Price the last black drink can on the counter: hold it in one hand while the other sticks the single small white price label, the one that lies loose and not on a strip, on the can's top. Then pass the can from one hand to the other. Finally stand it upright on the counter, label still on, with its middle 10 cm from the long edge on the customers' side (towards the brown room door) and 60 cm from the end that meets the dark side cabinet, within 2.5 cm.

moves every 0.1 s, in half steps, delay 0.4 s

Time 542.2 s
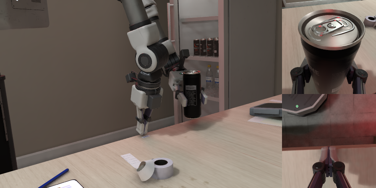C512 R496570466483595526584501554000e474445456 L536554477520538410402500479050e490464545

R501498497487496491500
R499498498487496491500
R499498498488496493500
R498500496488496493500
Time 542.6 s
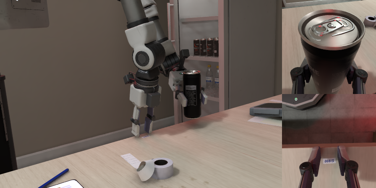C512 R496570465487597519583500556030e474443458 L536554477520538410402500479050e490464545

R498500496487496491500
R499500498489498492500
R498500501492498493500
hold
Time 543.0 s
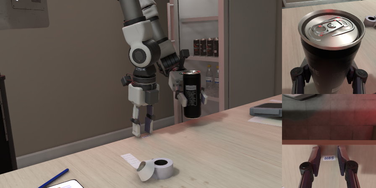C512 R497570464492599511581500558030e474441462 L536554477520538410402500479050e490464545

hold
hold
R496500500
R496502500
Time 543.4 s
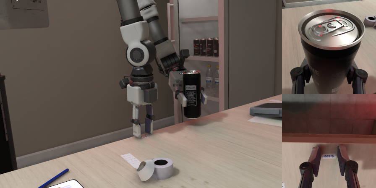C512 R497570464497600504580500559030e474441465 L536554477520538410402500479050e489464545

R496506500
R496506502
R496506502
hold
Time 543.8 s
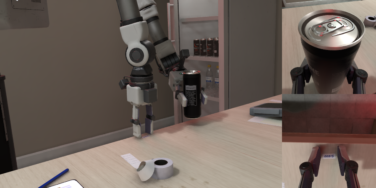C512 R497570464497600504580500560030e474441465 L536554477520538410402500479050e490464545

hold
R498508501502502504500
hold
R498508501502500504500
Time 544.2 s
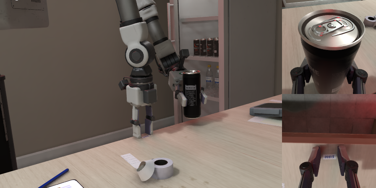C512 R497571464497600504580500560030e474441465 L536554477520538410402500479050e490465545

hold
hold
hold
R496508500501500502490
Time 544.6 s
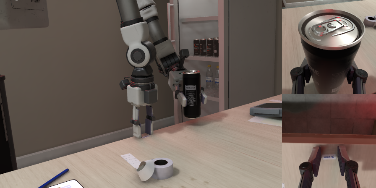C512 R497571464496600504581501559030e474442465 L536553477520538410402500479050e489465545

R496508500501500502490
R496508500501500502490
hold
R493508499501502502503
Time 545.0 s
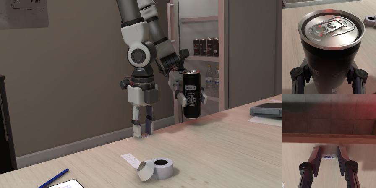C512 R497571464496600504580501560030e474442464 L536554477520538410402500479050e489465545

hold
hold
hold
hold
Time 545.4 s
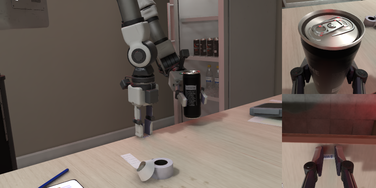C512 R497571464496600505580501560020e475442464 L536554477520538410402500479050e489465545

hold
R495508498
R492510497
R491510495
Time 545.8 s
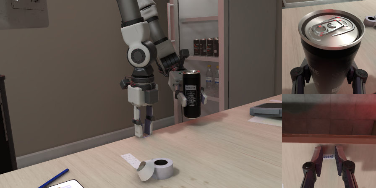C512 R497571464496600505580500559023e474442464 L536554477520538410402500479050e489465545

hold
R491510495
hold
hold
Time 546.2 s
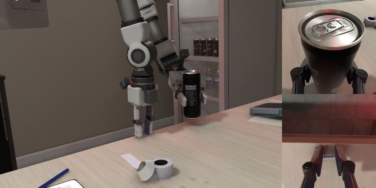C512 R497571464496600505580500559023e474442464 L536553477520538410402500479050e489465545

hold
R488510494
hold
R488510493
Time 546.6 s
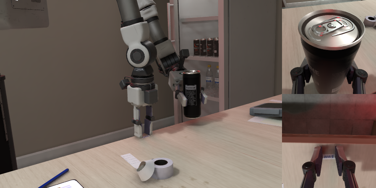C512 R497571464496600505580500559023e474442464 L536554477520538410402500479050e489465545

hold
hold
hold
R493506499499500503500
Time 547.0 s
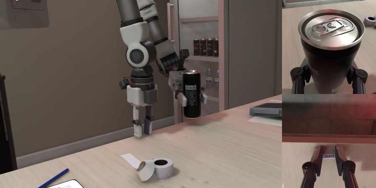C512 R497571464496600505580500559024e474441463 L536554477520538410402500479050e489465545

R496502500
R496496502
R496492500
hold
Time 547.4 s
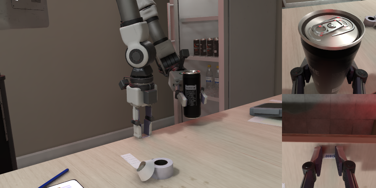C512 R497571463496600505580500559023e474441463 L536554477520538410402500479050e489465545

R496492502 L496496502
hold
hold
hold
